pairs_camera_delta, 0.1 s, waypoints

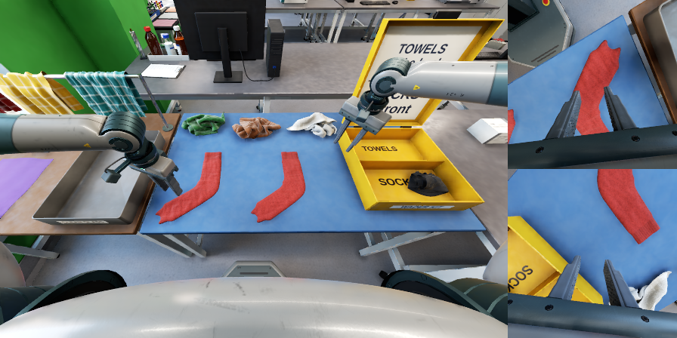R 339 -95 641, 1 51 86, -67 -64 38, 44. L -283 69 583, 0 58 81, -94 -28 20, 44. Base. Head 0 54. Camera 653, 0 -58 -81

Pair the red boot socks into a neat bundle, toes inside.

R: position x=-94 y=-11 z=+15 rotation rx=+1.2 ry=-3.8 rz=-6.6 | L: position x=-8 y=+6 z=+2 rotation rx=-0.1 ry=+3.1 rz=+4.3 | base forward=+0 left=+1 turn_left=+0.0 | head pan=+0.6 tilt=-0.1
